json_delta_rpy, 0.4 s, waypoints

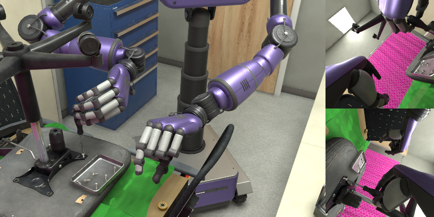R 537 -653 920, 18 -95 -27, 98 18 5, 26, tips 27 55 218, 37 107 219, 7 108 219, -21 102 213, -48 106 191. L 812 -475 846, 55 -51 -66, -27 64 -72, 45, tips 27 -33 218, 27 -131 220, 11 -76 130, -17 -70 116, -37 -68 104. Camera 1647 -705 1605, -81 26 -52, 29 96 2

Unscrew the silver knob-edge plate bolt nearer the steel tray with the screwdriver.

{"right": {"position": {"x": -0.6, "y": 0.9, "z": -1.6}, "rotation": {"roll": -0.1, "pitch": 0.2, "yaw": 0.2}, "grip": 0.07, "thumb": {"thumb_x": 3.6, "thumb_y": 27.0, "thumb_z": -8.0}, "index": {"index_x": -1.2, "index_y": -20.0, "index_z": -6.9}, "middle": {"middle_x": 0.4, "middle_y": -8.0, "middle_z": -3.5}, "ring": {"ring_x": 0.0, "ring_y": 0.1, "ring_z": 0.0}, "little": {"little_x": -0.9, "little_y": 0.3, "little_z": 0.0}}, "left": {"position": {"x": 0.6, "y": 0.1, "z": -0.2}, "rotation": {"roll": -0.2, "pitch": 0.5, "yaw": 0.6}, "thumb": {"thumb_x": 0.0, "thumb_y": 0.1, "thumb_z": 0.0}, "index": {"index_x": -0.2, "index_y": 0.4, "index_z": 0.0}, "middle": {"middle_x": 0.0, "middle_y": -0.1, "middle_z": -0.4}, "ring": {"ring_x": -0.2, "ring_y": -0.8, "ring_z": -0.4}, "little": {"little_x": 0.3, "little_y": -0.5, "little_z": -0.4}}}
